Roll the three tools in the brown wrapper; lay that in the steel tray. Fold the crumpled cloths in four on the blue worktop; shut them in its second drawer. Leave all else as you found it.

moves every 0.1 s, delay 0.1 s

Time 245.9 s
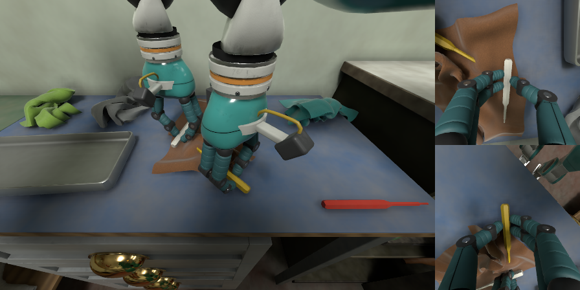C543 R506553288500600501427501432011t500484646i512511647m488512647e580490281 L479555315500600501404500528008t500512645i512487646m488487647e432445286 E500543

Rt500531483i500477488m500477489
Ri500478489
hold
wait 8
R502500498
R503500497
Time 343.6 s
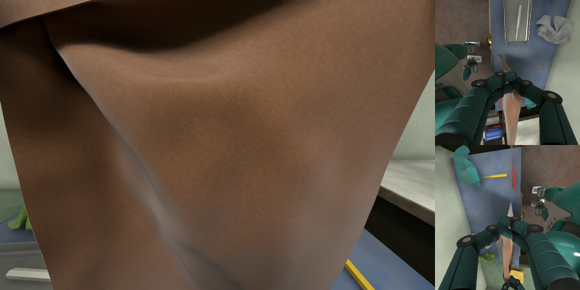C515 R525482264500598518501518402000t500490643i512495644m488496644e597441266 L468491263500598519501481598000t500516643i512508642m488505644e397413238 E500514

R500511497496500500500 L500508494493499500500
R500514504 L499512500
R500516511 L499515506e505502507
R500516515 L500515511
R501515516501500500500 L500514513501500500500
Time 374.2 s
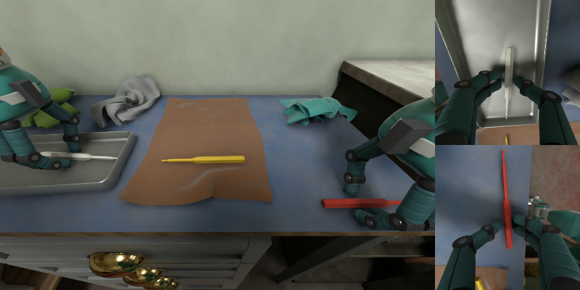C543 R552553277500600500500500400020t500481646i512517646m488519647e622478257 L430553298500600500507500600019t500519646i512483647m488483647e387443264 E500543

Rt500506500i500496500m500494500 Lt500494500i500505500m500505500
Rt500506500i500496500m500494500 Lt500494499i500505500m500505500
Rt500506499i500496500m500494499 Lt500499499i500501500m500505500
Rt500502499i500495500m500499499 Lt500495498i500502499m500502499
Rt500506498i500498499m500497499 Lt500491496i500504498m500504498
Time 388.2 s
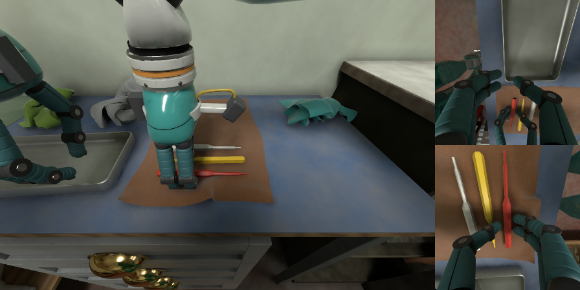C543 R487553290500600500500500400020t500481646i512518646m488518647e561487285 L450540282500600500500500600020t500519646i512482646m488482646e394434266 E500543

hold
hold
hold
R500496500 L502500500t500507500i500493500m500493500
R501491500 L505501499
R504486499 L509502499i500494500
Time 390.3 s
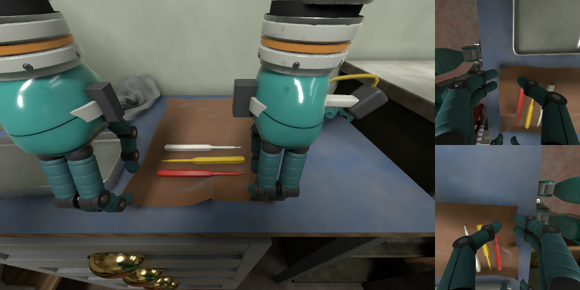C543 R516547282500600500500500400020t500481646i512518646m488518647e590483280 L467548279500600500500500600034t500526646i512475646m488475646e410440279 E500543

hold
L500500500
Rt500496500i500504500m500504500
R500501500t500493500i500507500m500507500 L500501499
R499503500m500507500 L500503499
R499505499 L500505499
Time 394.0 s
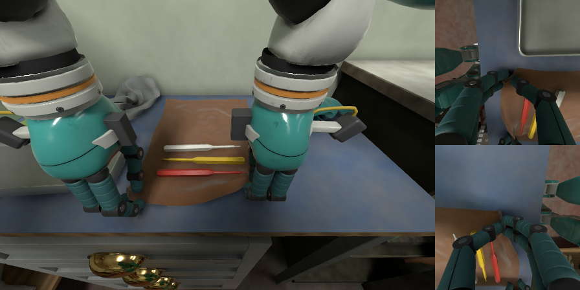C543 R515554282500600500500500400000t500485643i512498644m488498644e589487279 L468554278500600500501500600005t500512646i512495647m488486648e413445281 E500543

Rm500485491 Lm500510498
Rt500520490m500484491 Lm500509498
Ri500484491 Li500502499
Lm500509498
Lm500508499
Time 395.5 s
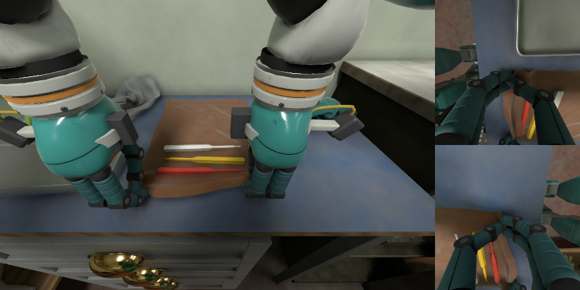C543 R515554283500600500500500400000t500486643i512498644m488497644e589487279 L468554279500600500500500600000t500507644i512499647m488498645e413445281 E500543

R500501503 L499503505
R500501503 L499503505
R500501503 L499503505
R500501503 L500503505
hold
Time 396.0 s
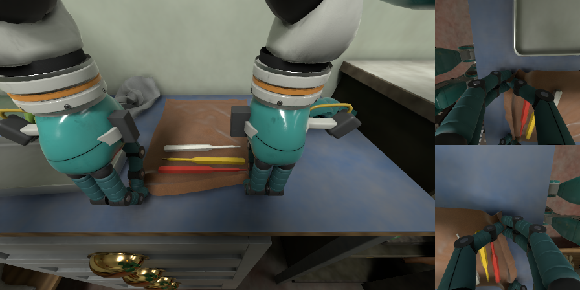C543 R515554284500600500500500400000t500486643i512498644m488497644e589487279 L468554280500600500501500600000t500507644i512499647m488498645e413445281 E500543

R500501502
hold
hold
hold
hold
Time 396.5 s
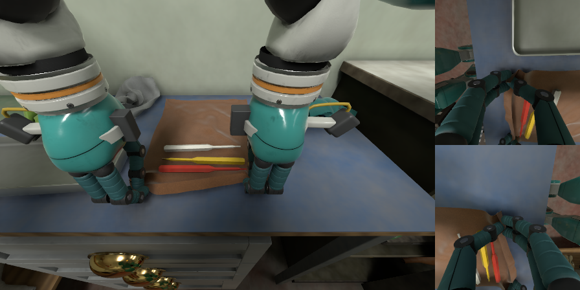C543 R515554284500600500500500400000t500486643i512498644m488497644e589487280 L468554280500600500500500600000t500507644i512499647m488498645e413445281 E500543

hold
hold
hold
L499503503
R500500500 L499503502
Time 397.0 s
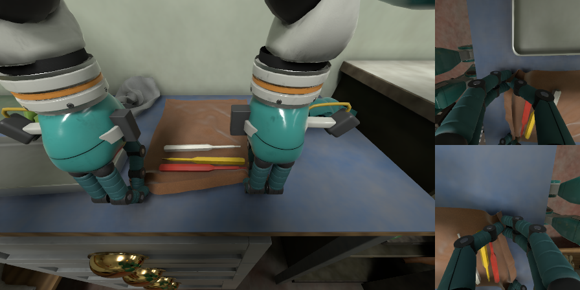C543 R515554284500600500500500400000t500486643i512498644m488497644e589487280 L468554280500600500500500600000t500507644i512499647m488498645e413445281 E500543

R501500498 L499502501
R501499496 L499501499
R501499494 L498500497
R502498493 L498499495
R502498492 L498499494
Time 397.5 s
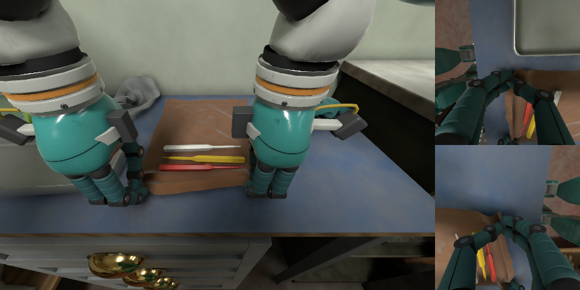C543 R516553282500600500500500400000t500486643i512498644m488497644e590487279 L468554279500600500500500600000t500507644i512501646m488498645e412445281 E500543

R502498492 L499498494i500519489m500517491
R502498493 L499498494
R501498495 L499499495
R501499496 L499499497
hold
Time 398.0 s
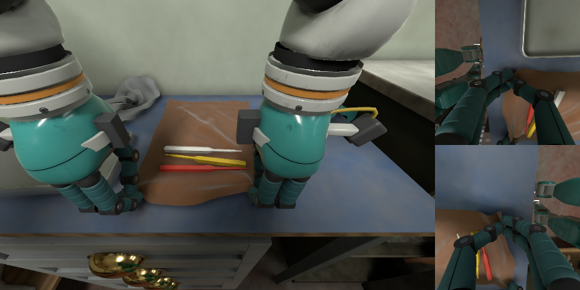C543 R516552279500600500500500400000t500486643i512498644m488497644e591486279 L467553276500600500500500600000t500507644i512501646m488499645e412444280 E500543

hold
hold
hold
hold
R500498500 L500499500
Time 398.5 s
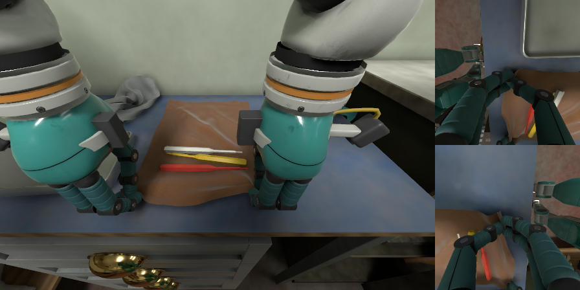C543 R516552278500600500500500400000t500486643i512498644m488497644e591486279 L467553276500600500500500600000t500507644i512501646m488499645e412444280 E500543

R500496501 L500497501
R501494503 L499494502
R501493504 L499492503
R501492504 L499492504
R501492505499500500500 L499493505499500500500
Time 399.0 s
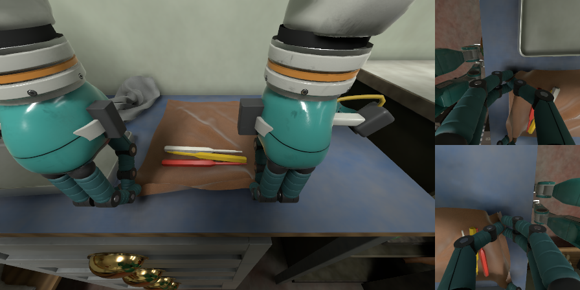C543 R517549280500600500500500400000t500486643i512498644m488497645e591484279 L467550277500600500500500600000t500507644i512501646m488503643e411442279 E500543

R501494507498500500500 L499494507498500501500
R501495508497500500500 L499495508497500501500
R501495509497500500500 L500496508497500500500
R501495510497500500500 L500496508497500500500
R501496510 L499496508497500500500e501496499
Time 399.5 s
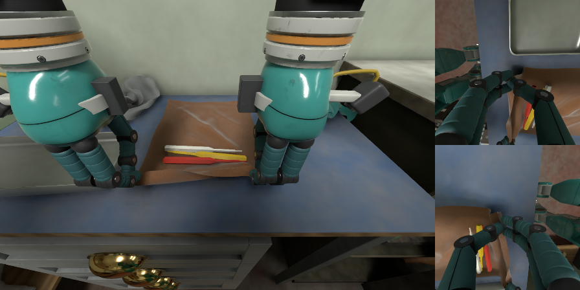C543 R517546284500600495501495400000t500486643i512498644m488497645e591482280 L467547281500600496501504600000t500507644i512501646m488503643e410440279 E500543

R501497510498501500500 L500496509497500500500
R501498509497501500500 L500498509497500500500
R500500510496500500500 L499500509497500500500
R500501510496500500500 L499500510497500500500
R501501511497500500500 L500501510497500500500
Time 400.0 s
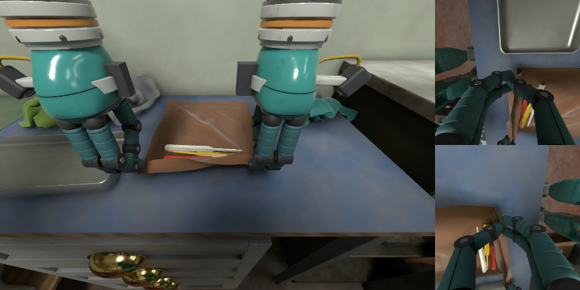C543 R516545289499599490500490401000t500486643i512498644m488497645e590482280 L467546286500600490500510600000t500507644i512501646m488503643e410441279 E500543

R501501510497500500500 L500501509496500501500
R500501510497500499500 L499502509496500501500
R500502510497500499500 L499502510496500500500
R501503511497501500500 L499503510497500500500
R501504510497501500500 L500503509497500500500
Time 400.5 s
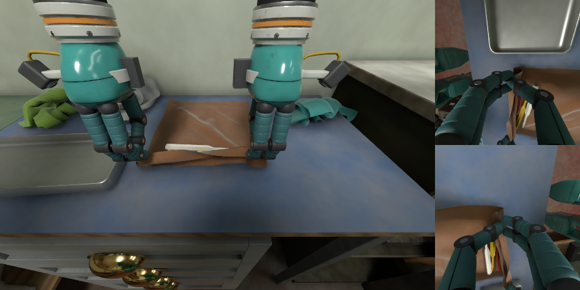C543 R517546294500599484500484401000t500486643i512498644m488497645e588482281 L467546291500599484500516599000t500507644i512501646m488503643e411444280 E500543

R501505509497500500500 L500504509497500500500
R501505509497500500500 L499505509497500500500
R501505509497500500500 L499506508497500501500
R501506509497500500500 L499506508497500501500
R501506509 L500506508497500500500
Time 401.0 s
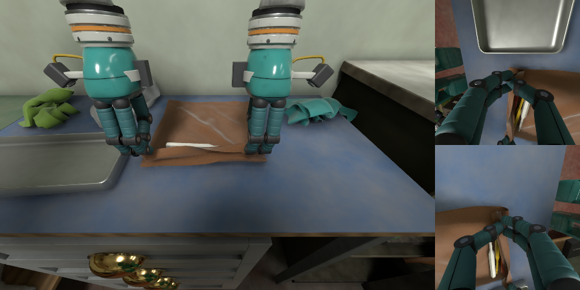C543 R517548298500598478501478402000t500486643i512498644m488497645e586483282 L467548295500598479500521598000t500507644i512501646m488503643e412447281 E500543

R500505507499501499500 L499505506498500500500
R501504505499501499500 L499504504e505502502
R501502503499500500500
hold
hold
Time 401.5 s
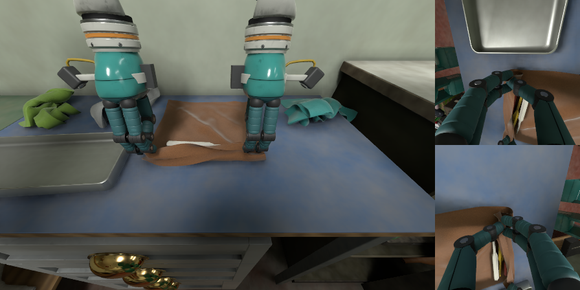C543 R517550301500597476501476403000t500486643i512497644m488497645e583484282 L468550298500597477500523597000t500507644i512501646m488503643e414450282 E500543

hold
hold
hold
hold
hold
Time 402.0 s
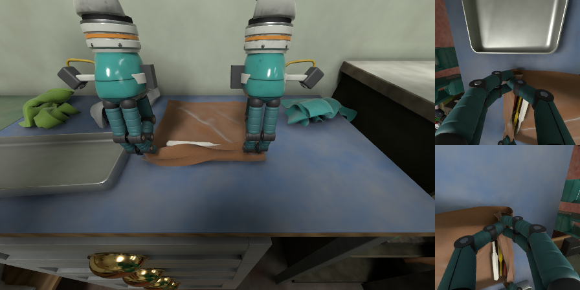C543 R516550301499597476501476403000t500486643i512497644m488497644e583484282 L467550298500597477500523597000t500507644i512501646m488503643e413450282 E500543

hold
hold
hold
hold
hold
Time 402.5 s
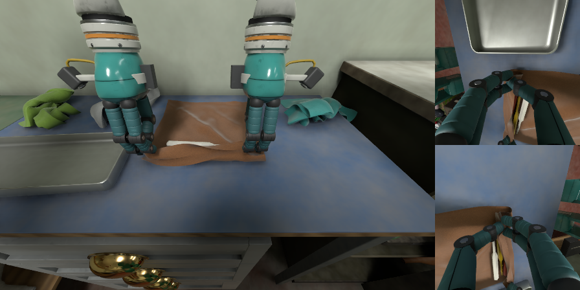C543 R516550301499597476501476403000t500486643i512497644m488497644e583484282 L467550298500597477500523597000t500507644i512501646m488503643e413450282 E500543

hold
hold
hold
hold
hold
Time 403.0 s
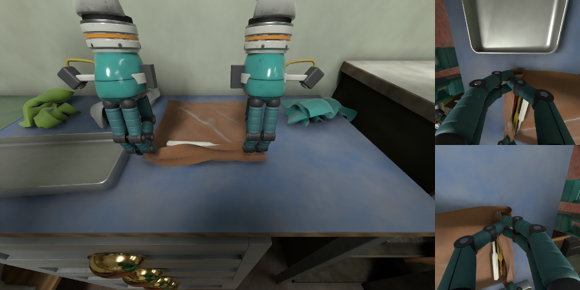C543 R516550301499597476501476403000t500486643i512497644m488497644e583484282 L467550298500597477500523597000t500507644i512501646m488503643e413450282 E500543

hold
hold
hold
hold
hold
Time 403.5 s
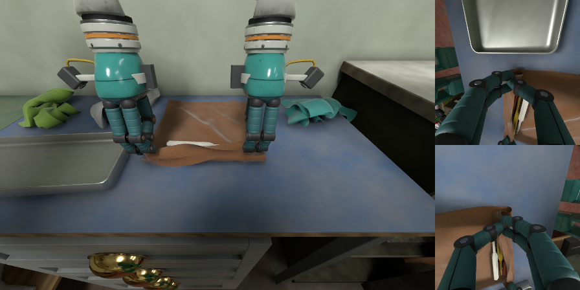C543 R516550301499597476501476403000t500486643i512497644m488497644e583484282 L467550298500597477500523597000t500507644i512501646m488503643e413450282 E500543

hold
hold
hold
hold
hold
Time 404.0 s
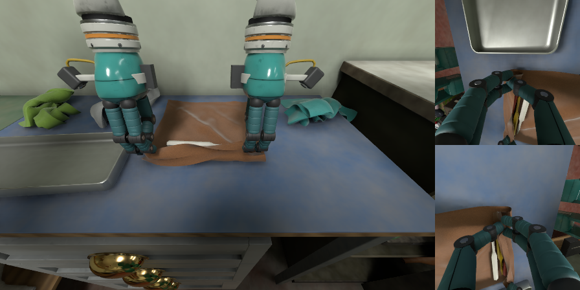C543 R516550301499597476501476403000t500486643i512497644m488497644e583484282 L467550298500597477500523597000t500507644i512501646m488503643e413450282 E500543

hold
hold
hold
hold
hold
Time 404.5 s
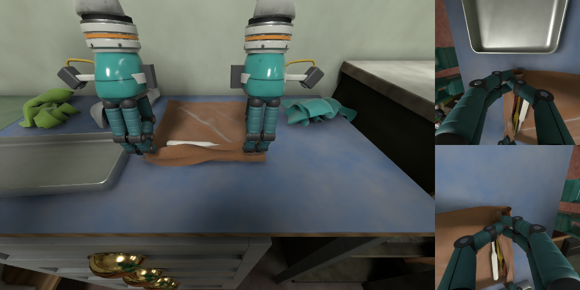C543 R516550301499597476501476403000t500486643i512497644m488497644e583484282 L467550298500597477500523597000t500507644i512501646m488503643e413450282 E500543

hold
hold
hold
hold
hold
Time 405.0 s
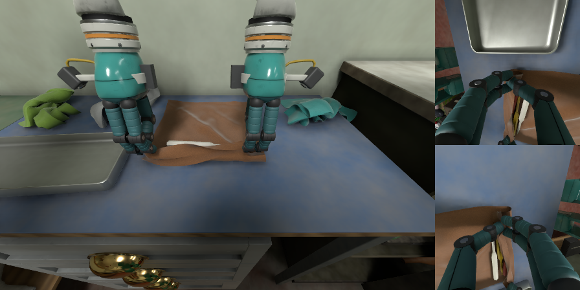C543 R516549301499597476501476403000t500486643i512497644m488497644e583484282 L467550298500597477500523597000t500507644i512501646m488503643e413450282 E500543

hold
hold
hold
hold
hold
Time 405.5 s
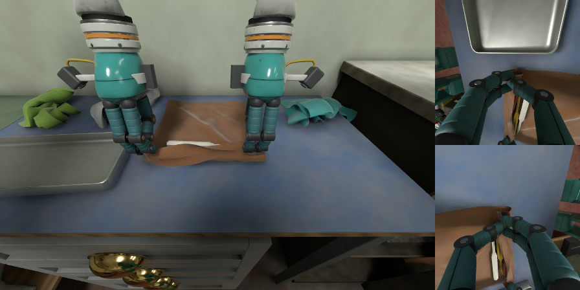C543 R516549301499597476501476403000t500486643i512497644m488497644e583484282 L467550298500597477500523597000t500507644i512501646m488503643e413450282 E500543

hold
hold
hold
hold
hold
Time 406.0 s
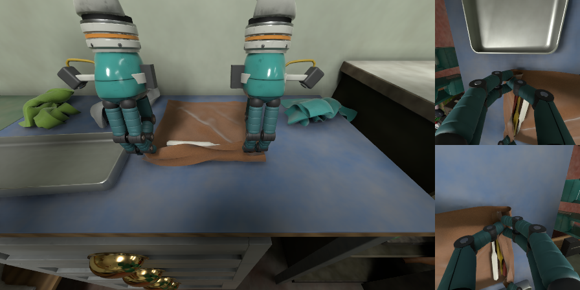C543 R516549301499597476501476403000t500486643i512497644m488497644e583484282 L467550298500597477500523597000t500507644i512501646m488503643e413450282 E500543

hold
hold
hold
hold
R501501501 L499501502499500500500
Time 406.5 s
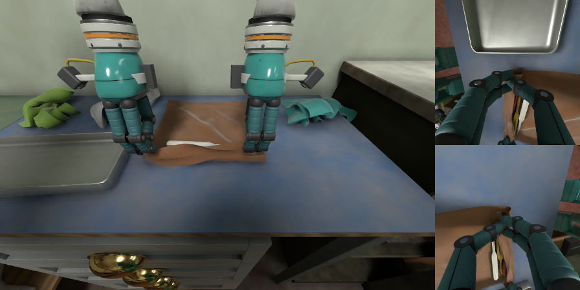C543 R516549301499597476501476403000t500486643i512497644m488497644e583484282 L467550298500597477500523597000t500507644i512501646m488503643e413450282 E500543

R501501502499500499500 L500500504
R501501504498500499500 L500500505498500501500
R501501505497501500500 L500500507498500501500
R500501506 L500500507498500500500
R500501506498500500500 L500500507498500500500
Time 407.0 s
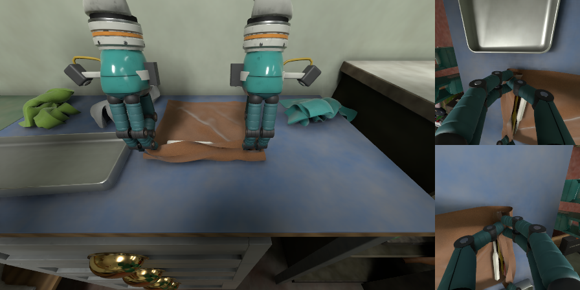C543 R517549302499596473500473404000t500486643i512497644m488497644e582484282 L468550300500597474500526597000t500507644i512501646m488503643e415451283 E500543

R500501506498500499500 L500500507497500500500
R500501506497500499500 L500501508497500500500
R500502505497500500500 L500502508498500500500
R501503505498500500500 L500503507498500500500
R501503505498500500500 L500503507497500500500
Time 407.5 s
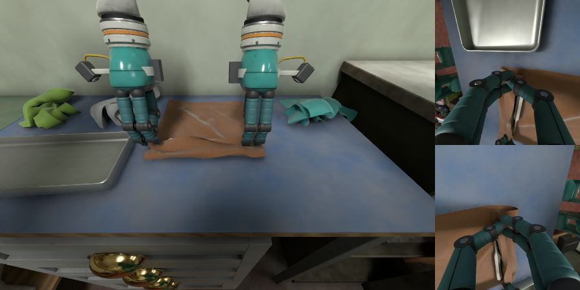C543 R516550306500595469500469405000t500486643i512497644m488497644e578485283 L468550304500595469500531595000t500507644i512501646m488503643e417455284 E500543

R500503505498500500500 L500503507
R500504504498500500500 L500502506498500501500
R500504503 L499502504
R501503501
L499501501500500500500
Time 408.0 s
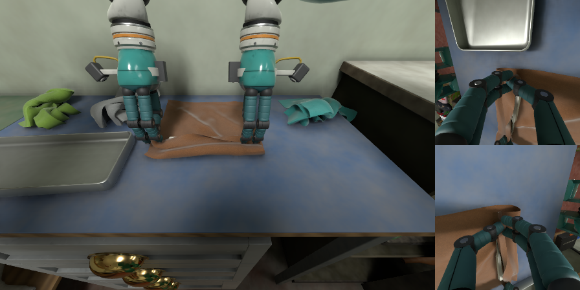C543 R516551307500594466501466406000t500486643i512497644m488497644e576485284 L468552307500594466500534594000t500507644i512501646m488503643e419458285 E500543

hold
hold
hold
hold
hold
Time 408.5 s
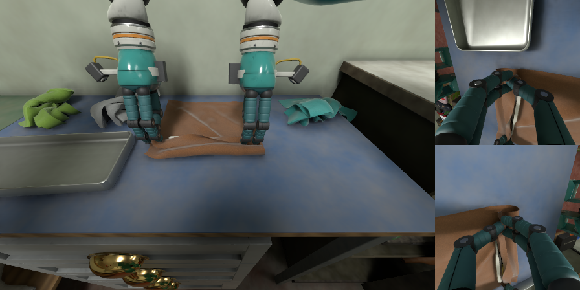C543 R516551307500594466501466406000t500486643i512497644m488497644e576485284 L468551307500594466500534594000t500507644i512501646m488503643e419458285 E500543

hold
hold
R501499500 L500499500
R501498501 L500498501
R501497501 L500497502
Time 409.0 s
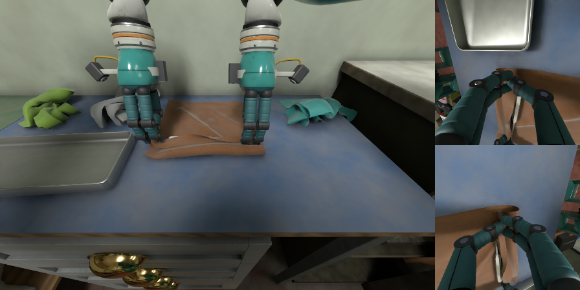C543 R516551307500594466501466406000t500486643i512497644m488497644e576485284 L468551307500594466500534594000t500507644i512501646m488503643e419458285 E500543

R500496502 L499496503
R500496502 L499496503
R500497503 L500497503
R500498503 L500499504
R500499504 L500499505e505499501
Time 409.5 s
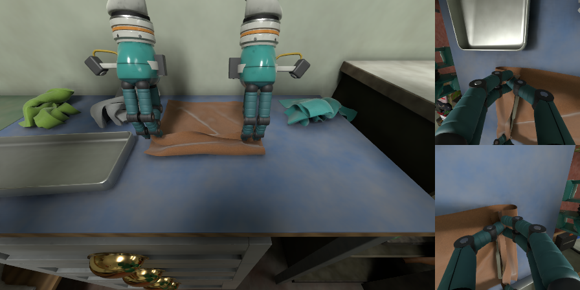C543 R516549309500594466501466406000t500486643i512497644m488497644e576484284 L468549309500594466500534594000t500507644i512501646m488503643e419457285 E500543

R500500505 L500500506e505499501
R501500505 L500500506
R500502504 L499502505
R500502504 L500501505
R500502503 L500503504
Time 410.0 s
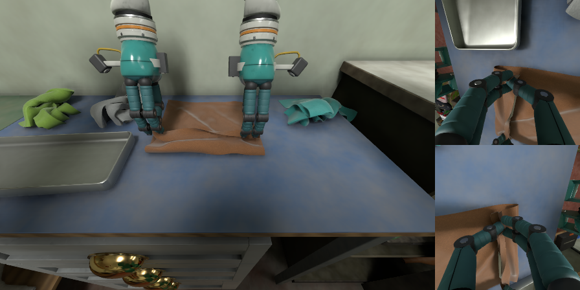C543 R516549311500594466501466406000t500486643i512497644m488497644e575484284 L468550311500594466500534594000t500507644i512501646m488503643e421458286 E500543

R500503503 L500503503
R500503502 L499503502
R501502501 L499503502
hold
L500501500
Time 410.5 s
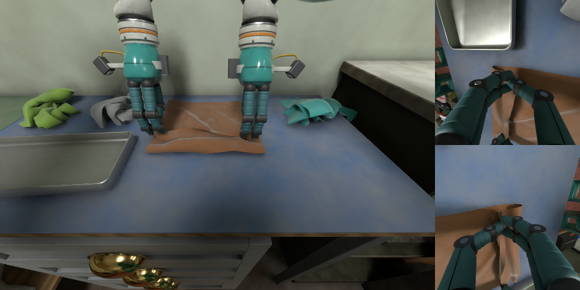C543 R516550312500594466501466406000t500486643i512497644m488497644e573485284 L468551313500594466500534594000t500505644i512501646m488503644e422459286 E500543

hold
hold
R499500500
hold
hold
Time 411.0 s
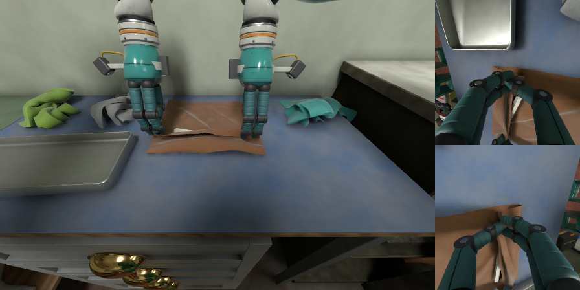C543 R516550312500594466501466406000t500486643i512497644m488497644e573485284 L468551313500594466500534594000t500504643i512502645m488504643e422459286 E500543

L501500499
hold
hold
hold
hold
hold
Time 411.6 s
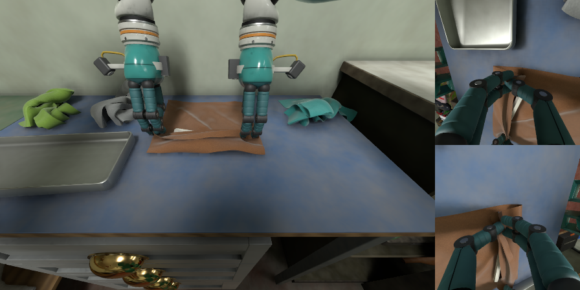C543 R516550312500594466501466406000t500486643i512497644m488497644e573485284 L468551313500594466500534594000t500504643i512502645m488504643e422459286 E500543

Ri500485492 Lt500481489i500517490m500511494
Rt500514494i500494496m500493496 Lt500489493i500508494m500503497
Rt500503499i500510500m500510500 Lt500505500i500491500m500488502
Rt500494502i500521502m500522502 Lt500516502i500482501m500480503
Rt500492502i500522502m500522502 Lt500519504i500479502m500479504
Ri500515502 Lt500519504i500479502
Rm500507501 Lt500507501i500490501
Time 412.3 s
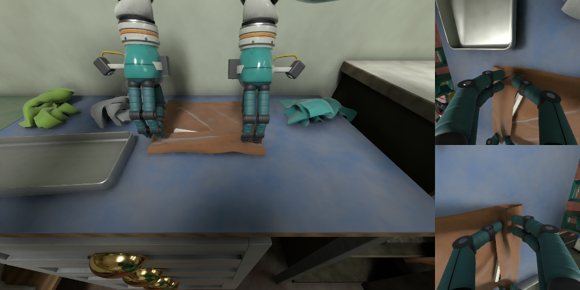C543 R516550312500594466501466406022t500480645i512519646m488519646e573485284 L468551313500594466500534594021t500521646i512482646m488483646e422459286 E500543

Ri500502500m500502500 Lt500501500i500497500
Li500501500m500499500
Lt500498500i500502500
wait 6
R500497501 L500498501501500500500
R500494503502500500500e502492502 L500495502502500500500
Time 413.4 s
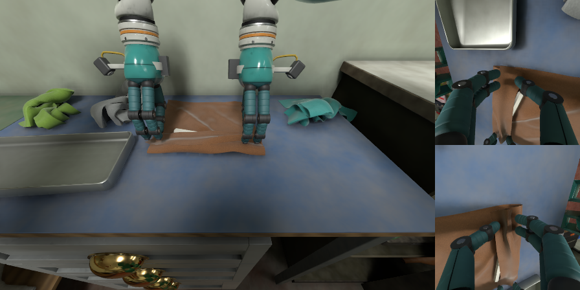C543 R516550312500594466501466406025t500479645i512520646m488520646e573485284 L468551313500594466500534594024t500521646i512480647m488480647e422459286 E500543

R501490504504500500500 L499490504504500500500
R501488505505500500500 L499488504505500500500
R501487506505500500500 L500487505505500500500
R502487507506500500500 L499488505505500500500
R503489507506500500500 L497488506506500500500e495486496
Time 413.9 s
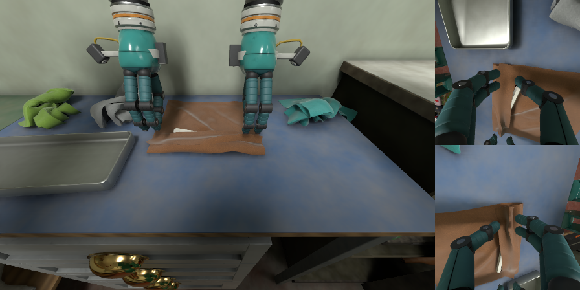C543 R517545314500596473500473404025t500479645i512520646m488520646e576480285 L468546315500596473500527596024t500521646i512480647m488480647e420455285 E500543

R504489508506500500500 L497488507506500500500e495485496
R505490509507500500500 L496489507507500500500e495487496
R506492509507500500500 L495492508507500500500
R506490510507500500500 L495490509507500500500
R506492509506500500500 L495491508507500500500
